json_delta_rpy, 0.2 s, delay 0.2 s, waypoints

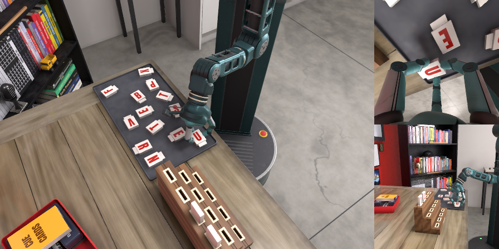R 342 -154 774, 1 0 -100, -95 33 -1, 34, tips 0 -26 152, 15 9 148, -27 16 152. Base. Camera 920 -97 1587, -60 -9 -79, -13 99 -1

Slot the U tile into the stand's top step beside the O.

{"arm": {"position": {"x": 0.1, "y": 0.4, "z": 16.5}, "rotation": {"roll": 0.4, "pitch": 0.6, "yaw": 0.5}, "grip": 0.13, "thumb": {"thumb_x": 0.0, "thumb_y": 26.2, "thumb_z": -13.7}, "index": {"index_x": -19.3, "index_y": -10.9, "index_z": -11.9}, "middle": {"middle_x": 33.8, "middle_y": -19.3, "middle_z": -19.9}}}
